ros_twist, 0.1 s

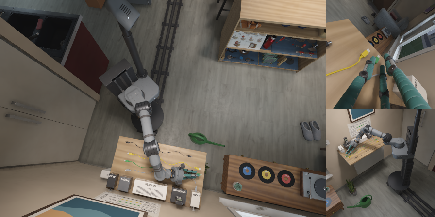R 802 -41 49, 64 59 -50, 37 33 87, 30. Base. Camera 567 -62 1368, -23 13 -96, 66 75 -6

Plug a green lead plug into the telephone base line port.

twist: {linear: {x: 0.035, y: 0.032, z: -0.028}, angular: {x: 0.00, y: 0.00, z: 0.00}}
gripper: {position: 0.030}
cmd_vel: {linear: {x: 0.000, y: 0.000}, angular: {z: 0.00}}
